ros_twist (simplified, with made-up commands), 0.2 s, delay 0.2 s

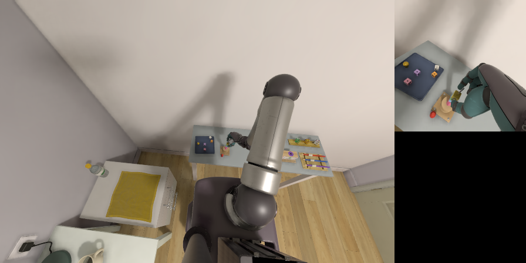R 461 -14 137, -6 26 -96, 99 16 -2, 15, tips 15 26 124, 15 68 125, 7 43 70, -10 41 64, -22 39 56. Base. Head 5 59. Camera 11 159 996, 52 5 -85, 9 -100 0

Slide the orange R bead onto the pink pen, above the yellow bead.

twist: {linear: {x: 0.021, y: 0.030, z: 0.144}, angular: {x: 0.00, y: 0.00, z: -0.04}}
gripper: {position: 0.010}
thumb: {thumb_x: 0.002, thumb_y: 0.019, thumb_z: -0.003}
index: {index_x: 0.003, index_y: -0.015, index_z: -0.004}
middle: {middle_x: -0.003, middle_y: -0.001, middle_z: 0.016}
ring: {ring_x: 0.000, ring_y: 0.000, ring_z: 0.000}
little: {little_x: 0.000, little_y: 0.000, little_z: 0.005}
cmd_vel: {linear: {x: 0.000, y: 0.000}, angular: {z: 0.00}}
head: {pan: 0.00, tilt: 0.00}
